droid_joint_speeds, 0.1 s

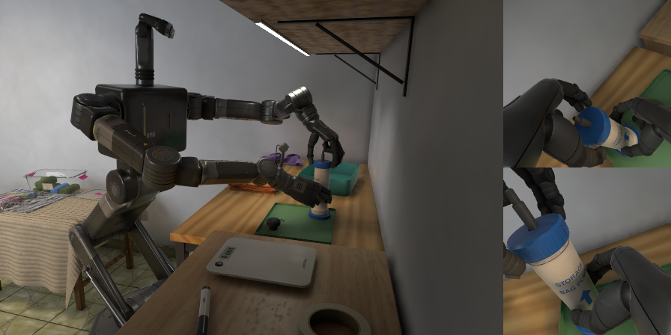R joints 70 1 -82 62 -153 28 -69, 624 200 76, 9 82 -56, 99 -11 0, 41, tips 15 17 124, 23 73 125, 6 73 126, -10 43 56, -22 42 51. L joints 88 40 -72 87 58 -76 47, 623 209 190, 0 -2 -100, -100 -1 0, 62, tips 15 -8 125, 24 -85 126, 6 -85 125, -10 -40 66, -22 -39 59. Torso joints 247. Base. Camera 1055 -819 437, -55 80 -24, 82 57 1

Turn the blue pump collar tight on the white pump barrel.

[0.00, 0.00, 0.00, 0.00, 0.00, 0.00, 0.00, 0.73, 0.000, 0.000, 0.000, 0.000, 0.000, 0.000, 0.000, 0.000, 0.000, 0.000, 0.000, 0.000, 0.000, 0.000, 0.000, 0.05, -0.58, -0.05, -0.36, -0.53, -1.28, 1.84, 0.43, 0.000, -0.030, 0.000, 0.000, 0.020, 0.000, 0.000, 0.020, 0.000, 0.000, 0.000, 0.000, 0.000, 0.000, 0.000, 0.000, 0.000, 0.000, 0.00]
